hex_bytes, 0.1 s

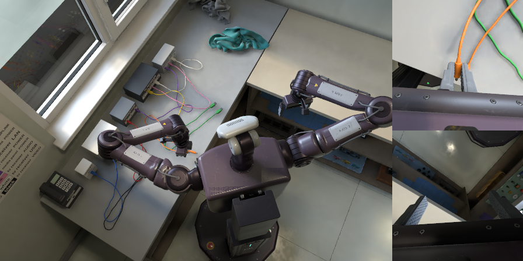R 334 1328 709, 0 100 0, -98 0 -22, 110. L -182 1498 590, 0 100 1, 15 -1 99, 11. Base. Camera 1561, -8 90 42, 100 8 0

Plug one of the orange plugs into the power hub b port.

80080080080080080000087F8677C97FD7FF673FFF800800800
